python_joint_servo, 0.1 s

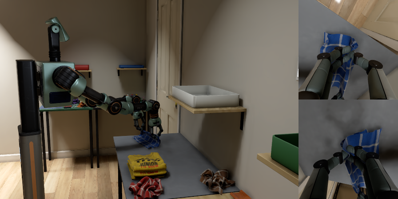R joints 51 -12 37 -5 -79 -163, 685 -105 827, 17 6 -98, -98 15 -16, 0, tips 0 -9 145, 12 4 147, -12 2 147. L joints 44 -12 49 -7 -83 -161, 671 111 827, 19 -5 -98, 97 20 17, 0, tips 0 9 146, 12 -2 145, -12 -2 147. Torso joints 722. Base. Camera -197 -1638 1413, 47 87 -18, 88 -47 1
right.servo_j([0.887, -0.202, 0.653, -0.093, -1.372, -2.845])
right.gripper.move(0.000)
right.move_thumb(0.000, -0.009, 0.145)
right.move_index(0.012, 0.004, 0.147)
right.move_middle(-0.012, 0.002, 0.147)
left.servo_j([0.773, -0.211, 0.854, -0.130, -1.443, -2.810])
left.gripper.move(0.000)
left.move_thumb(0.000, 0.009, 0.146)
left.move_index(0.012, -0.002, 0.145)
left.move_middle(-0.012, -0.002, 0.147)
torso.move(0.722)
base.move(0.000, 0.000, 0.000)

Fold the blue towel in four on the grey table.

right.servo_j([0.917, -0.199, 0.523, -0.105, -1.186, -2.835])
right.move_thumb(0.000, 0.016, 0.131)
right.move_index(0.012, -0.015, 0.136)
right.move_middle(-0.012, -0.019, 0.135)
left.servo_j([0.780, -0.209, 0.767, -0.163, -1.285, -2.791])
left.move_thumb(0.000, -0.017, 0.130)
left.move_index(0.012, 0.015, 0.136)
left.move_middle(-0.012, 0.019, 0.135)
